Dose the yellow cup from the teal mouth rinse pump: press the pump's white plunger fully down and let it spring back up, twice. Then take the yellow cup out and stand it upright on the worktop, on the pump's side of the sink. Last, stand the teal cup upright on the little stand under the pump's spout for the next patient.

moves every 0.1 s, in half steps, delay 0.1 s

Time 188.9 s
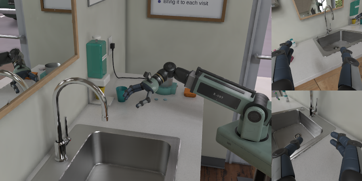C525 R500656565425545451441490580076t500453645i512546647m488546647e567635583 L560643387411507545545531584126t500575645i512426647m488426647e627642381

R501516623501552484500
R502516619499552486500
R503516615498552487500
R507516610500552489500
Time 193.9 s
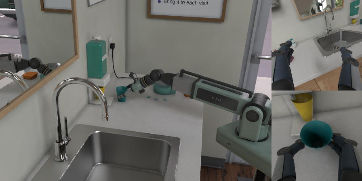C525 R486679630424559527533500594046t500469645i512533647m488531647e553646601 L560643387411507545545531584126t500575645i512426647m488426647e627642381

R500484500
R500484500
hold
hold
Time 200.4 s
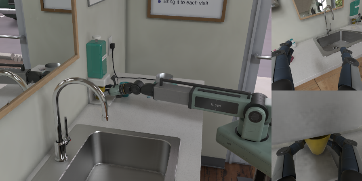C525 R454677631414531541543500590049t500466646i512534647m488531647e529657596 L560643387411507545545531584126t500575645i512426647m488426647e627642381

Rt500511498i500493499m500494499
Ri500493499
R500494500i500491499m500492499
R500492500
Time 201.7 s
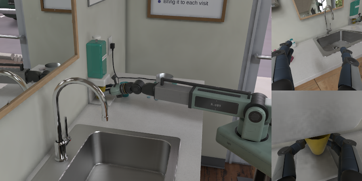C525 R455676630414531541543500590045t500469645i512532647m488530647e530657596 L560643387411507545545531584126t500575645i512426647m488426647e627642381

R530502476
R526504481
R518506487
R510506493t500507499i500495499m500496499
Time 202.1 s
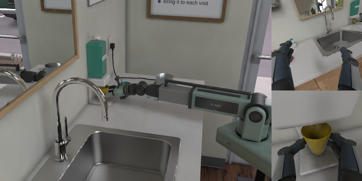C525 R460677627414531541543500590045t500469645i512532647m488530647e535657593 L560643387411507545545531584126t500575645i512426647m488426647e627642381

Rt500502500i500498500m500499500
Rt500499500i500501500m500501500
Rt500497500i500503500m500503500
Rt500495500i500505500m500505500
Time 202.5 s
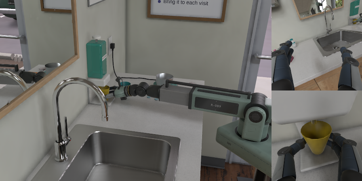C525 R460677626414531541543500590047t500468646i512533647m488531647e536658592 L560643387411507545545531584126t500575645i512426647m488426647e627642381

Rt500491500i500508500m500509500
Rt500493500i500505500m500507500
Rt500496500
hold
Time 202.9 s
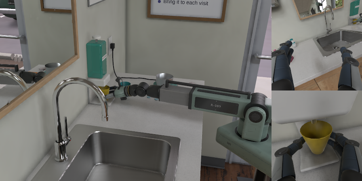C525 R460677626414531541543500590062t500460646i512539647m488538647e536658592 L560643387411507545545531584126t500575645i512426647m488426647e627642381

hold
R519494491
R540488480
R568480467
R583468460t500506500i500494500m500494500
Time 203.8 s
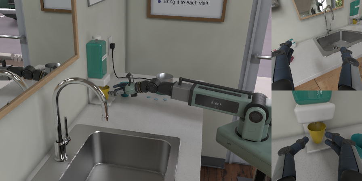C525 R475667619414531540542500591042t500470646i512529647m488529647e550651585 L560643387411507545545531584126t500575645i512426647m488426647e627642381

R514348494500496497500t500513500i500487500m500488500
R510344495500494497500t500505499i500496499m500497499
R508344497500494497500t500512496i500490497m500491497
R508344497499494499500t500504499i500497499m500497499
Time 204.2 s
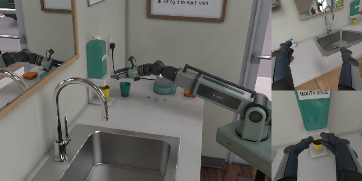C525 R478643618414533538540500592019t500482645i512518647m488518646e553632585 L560643387411507545545531584126t500575645i512426647m488426647e627642381

R508344494499494499500t500509497i500492498m500492498
R508342494499494499500t500497502i500501501m500500501
R508342494499494499500t500501500i500498500m500499500
R508344497500494497500t500495502i500503501m500502502
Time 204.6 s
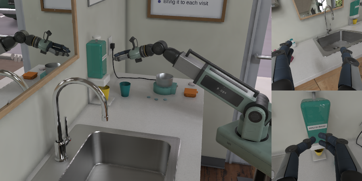C525 R479619617413534535537500593008t500488644i512512646m488513645e553612587 L560643387411507545545531584126t500575645i512426647m488426647e627642381

R508348497t500497501i500502501
R508354497500494497500
R507374498
R506400497
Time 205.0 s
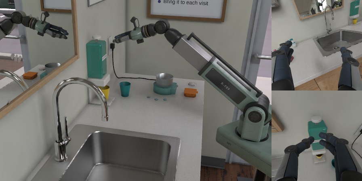C525 R480596617412536532535500594013t500485645i512514647m488515647e552590588 L560643387411507545545531584126t500575645i512426647m488426647e627642381

R504438498500498500500
hold
hold
hold
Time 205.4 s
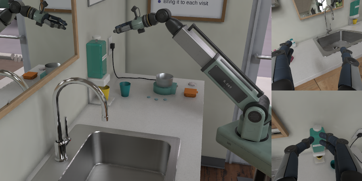C525 R481586617412536531533500594013t500485645i512514647m488515647e552579589 L560643387411507545545531584126t500575645i512426647m488426647e627642381

hold
R485498505t500505500i500495500m500494500
R466498510
R443498518i500495500m500494500
R425500526t500505500i500495500m500494500
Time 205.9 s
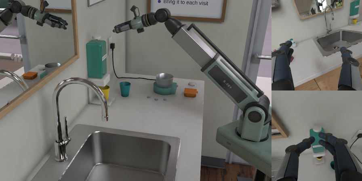C525 R479586617412536531533500594007t500488645i512512647m488511647e550579590 L560643387411507545545531584126t500575645i512426647m488426647e627642381

R412500530t500505500i500495500m500494500
R407500534i500495500
R407502534t500503499i500497499m500497499
R412508530t500510495i500492496m500491496
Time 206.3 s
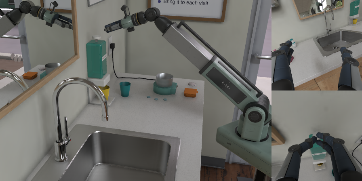C525 R466586622412536531533500594000t500493645i512506647m488505647e539578594 L560643387411507545545531584126t500575645i512426647m488426647e627642381

R432518524t500517491i500486493m500486493
R455528516t500518490i500486493m500485492
R478528507t500510495i500492497m500491496
R492522503t500503498i500497499m500497498
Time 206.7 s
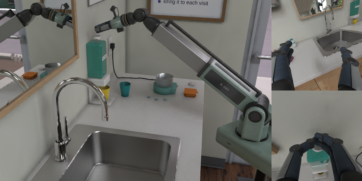C525 R455588626412536531533500594000t500497644i512502645m488502646e528579598 L560643387411507545545531584126t500575645i512426647m488426647e627642381

R497514500t500498501i500501501m500501500
R500510500t500499500
R500510500
R501512499
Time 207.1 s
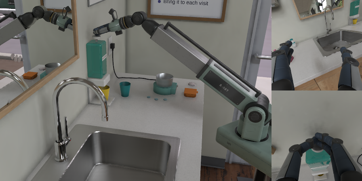C525 R453591627412536531533500594000t500495644i512504646m488503646e527582599 L560643387411507545545531584126t500575645i512426647m488426647e627642381

R500516500
R500516500m500499500
R500516500
R500516500
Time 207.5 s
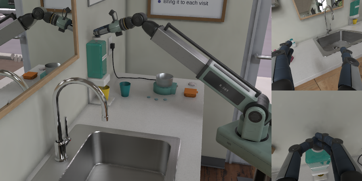C525 R453592627412535531533500594000t500495644i512504646m488503646e527583599 L560643387411507545545531584126t500575645i512426647m488426647e627642381

R500518500
R500520500
R500520500
R500522500
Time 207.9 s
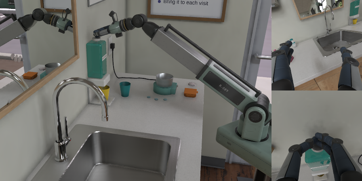C525 R453594627412535531533500594000t500495644i512504646m488503646e527585599 L560643387411507545545531584126t500575645i512426647m488426647e627642381

R499522499
R499524499i500499500
R499524499
R500524500
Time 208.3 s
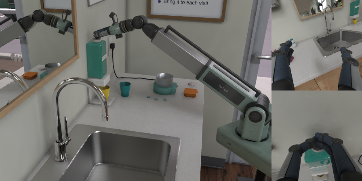C525 R454595627412534532533500594000t500495644i512504646m488503646e527586599 L560643387411507545545531584126t500575645i512426647m488426647e627642381

R500524500
Rt500502500i500499499m500498499
hold
hold
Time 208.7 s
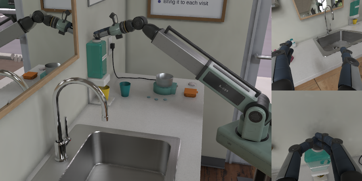C525 R454595627411534532533500594000t500495644i512503646m488503646e527587598 L560643387411507545545531584126t500575645i512426647m488426647e627642381

hold
hold
hold
hold
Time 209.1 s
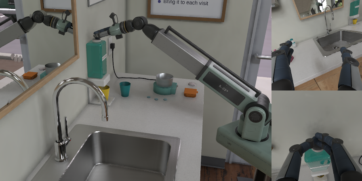C525 R454595627411533532533500594000t500495645i512504646m488503646e527587598 L560643387411507545545531584126t500575645i512426647m488426647e627642381

hold
hold
hold
hold
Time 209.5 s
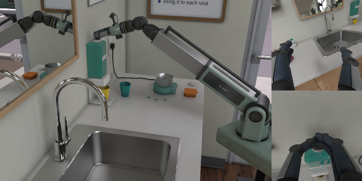C525 R454595627411533532533500594000t500495645i512504646m488503646e527587598 L560643387411507545545531584126t500575645i512426647m488426647e627642381

R497506500
R497490500t500501499m500499499
R500472500
R500462500m500499500
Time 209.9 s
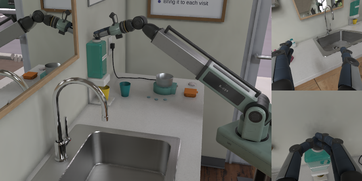C525 R453595627411534532533500594000t500495645i512504646m488503646e527586599 L560643387411507545545531584126t500575645i512426647m488426647e627642381

R500466500
R500476500
R500492500
R501504499m500498499
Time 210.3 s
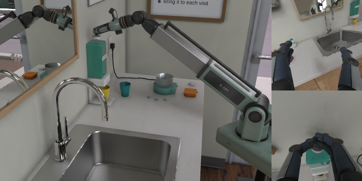C525 R453590627412536531533500594000t500495644i512504646m488503646e527581599 L560643387411507545545531584126t500575645i512426647m488426647e627642381

R501512499
R501514499
R500512500
R500512500
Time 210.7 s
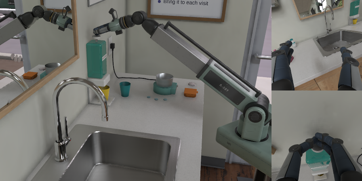C525 R453591627412536531533500594000t500495644i512504646m488503646e527582599 L560643387411507545545531584126t500575645i512426647m488426647e627642381

R500514500
R499516499
R499518499
R499518499
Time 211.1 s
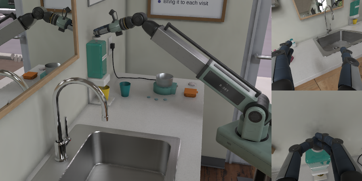C525 R453592627412535531533500594000t500495644i512504646m488503646e527583599 L560643387411507545545531584126t500575645i512426647m488426647e627642381

R499520499
R499520499
R499520499
R499522499
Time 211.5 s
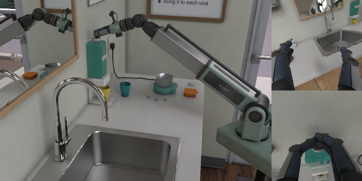C525 R454594627412535531534500594000t500495644i512504646m488503646e527585599 L560643387411507545545531584126t500575645i512426647m488426647e627642381

R500522500
R500524500
R500526500
R499526499
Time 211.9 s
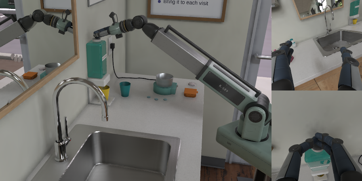C525 R454595627412534531533500594000t500495644i512504646m488503646e527586598 L560643387411507545545531584126t500575645i512426647m488426647e627642381

hold
hold
hold
R497504500
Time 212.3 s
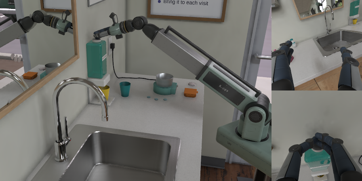C525 R454595627411534532533500594000t500495644i512504646m488503646e527587598 L560643387411507545545531584126t500575645i512426647m488426647e627642381

R500482500
R507456498
R520438494t500501500m500499500
R557450485497500494500t500491502i500510502m500509502
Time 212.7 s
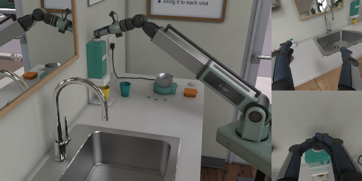C525 R454593627412535531533500594000t500495644i512504646m488503646e527584598 L560643387411507545545531584126t500575645i512426647m488426647e627642381

R595472476497500492500t500477503i500528503m500527503
R622510471497500489500t500465502i500533502m500540501
R622544471495500487500t500466499i500533499m500533499
R595584476495500487500i500522498m500522498
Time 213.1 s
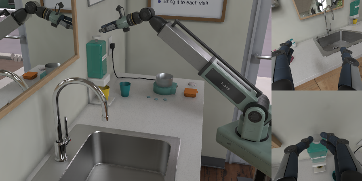C525 R465588624413539531533500594031t500476647i512524649m488524649e537578596 L560643387411507545545531584126t500575645i512426647m488426647e627642381

R562614483495500487500m500510498
R532636492497500489500
R515648495497500489500
R507650498497500489500
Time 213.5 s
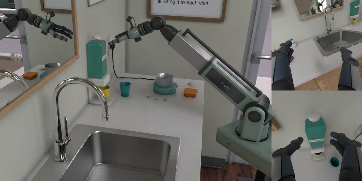C525 R478603621416545530533500594074t500454645i512545647m488545647e548589593 L560643387411507545545531584126t500575645i512426647m488426647e627642381

R504652498497500489500
R503652497497500489500
R503652497495500490500
R503650497495500490500
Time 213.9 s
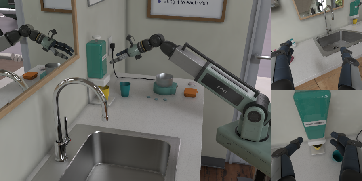C525 R479627620418550529533500594075t500453645i512546647m488546647e549607593 L560643387411507545545531584126t500575645i512426647m488426647e627642381

R503650497495500490500
R504648498497500489500
R504642498497500489500
R503620497498500490500
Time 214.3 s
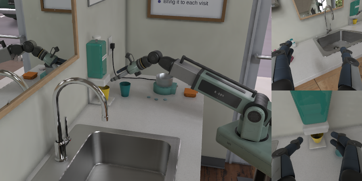C525 R479651620421555528533500594075t500453645i512546647m488546647e549625592 L560643387411507545545531584126t500575645i512426647m488426647e627642381

R501594499498500493500
R501558499
hold
R501510499499500499500
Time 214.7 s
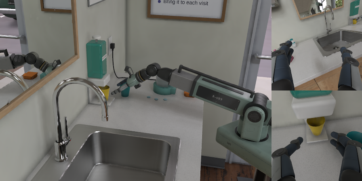C525 R479668620423558527533500594075t500453645i512546647m488546647e548637592 L560643387411507545545531584126t500575645i512426647m488426647e627642381

hold
hold
R500498500
R497500500
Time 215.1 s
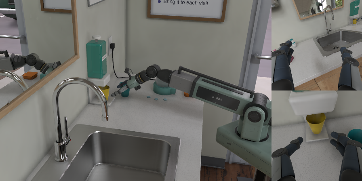C525 R479670620424559527533500594075t500453645i512546647m488546647e548638592 L560643387411507545545531584126t500575645i512426647m488426647e627642381

R483506506
R465514511
R443524518
R430528523t500504500i500496500m500496500
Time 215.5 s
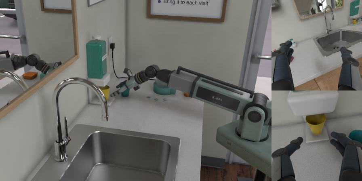C525 R477671621424559527533500594075t500453645i512546647m488546647e546639593 L560643387411507545545531584126t500575645i512426647m488426647e627642381

R429528521i500498500m500497500
R434522521t500505500i500496500m500496500
R446516518t500505500i500495500m500495500
R454510515t500505500m500495500
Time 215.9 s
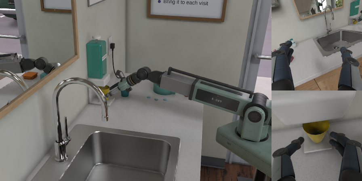C525 R467675624424559527533500594069t500457645i512544647m488543647e536642597 L560643387411507545545531584126t500575645i512426647m488426647e627642381

R469506510i500495500m500496500
Rt500503500i500498500
Rt500500501m500499500
Rt500504500i500497500m500497500
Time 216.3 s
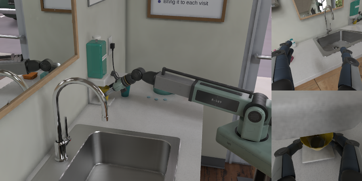C525 R461677626424559527533500594060t500461645i512538647m488539647e530643599 L560643387411507545545531584126t500575645i512426647m488426647e627642381

Rt500504500i500495500m500495500
Rt500505500m500495500
Rt500505500i500495500m500495500
Rt500505500i500495500m500495500
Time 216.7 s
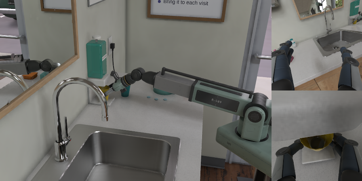C525 R461677626424559527533500594052t500465645i512535647m488535647e530643599 L560643387411507545545531584126t500575645i512426647m488426647e627642381

Rt500502500i500494500m500495500
Ri500499500m500499500
Rt500505499i500498499m500498499
Rt500509498i500496499m500496499
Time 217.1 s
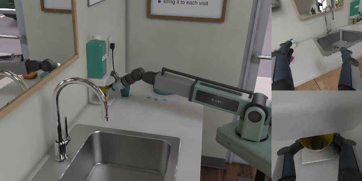C525 R461677626424559527533500594047t500467646i512532647m488531647e530643599 L560643387411507545545531584126t500575645i512426647m488426647e627642381

Rt500510498i500494499m500494499
Ri500493499
R500492500i500492499m500492499
R500488500t500508498
